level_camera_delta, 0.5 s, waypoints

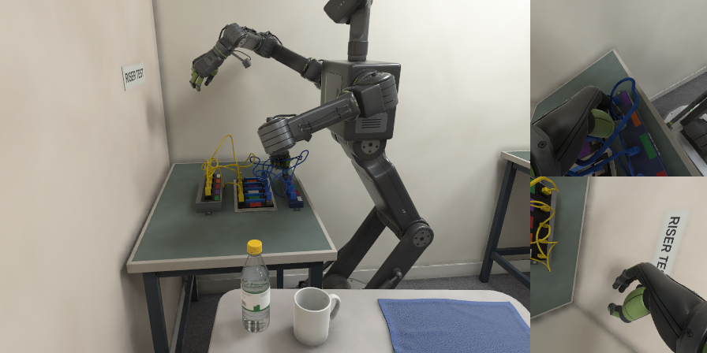R -239 147 1380, -37 69 62, -69 25 -68, 29, tips 15 25 125, 24 68 126, 6 69 126, -10 40 66, -21 39 60. L 80 502 1342, 12 99 -1, 10 -2 -100, 0, tips 15 -40 124, 16 -56 126, 7 -45 63, -11 -43 56, -22 -42 51. Base. Camera 553, 0 35 94, 100 1 0

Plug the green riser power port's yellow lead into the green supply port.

R499500501500500499501t500500500i500500500r500500500l500500500 L500501499499500500501t505464480i507535480m500500500r500500500l500500500 B500500500
